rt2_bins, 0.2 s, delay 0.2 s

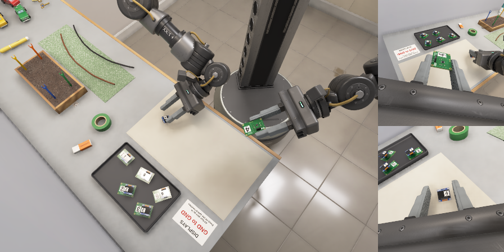R 442 -508 863, 29 -80 -52, -94 -34 0, 42. L 589 -267 1021, 15 -90 -40, -99 -12 -10, 34. Camera 845 -427 1556, -45 -1 -89, 5 100 -4

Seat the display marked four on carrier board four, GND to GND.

0 129 124 119 128 128 128 158 128 128 128 128 128 128 255
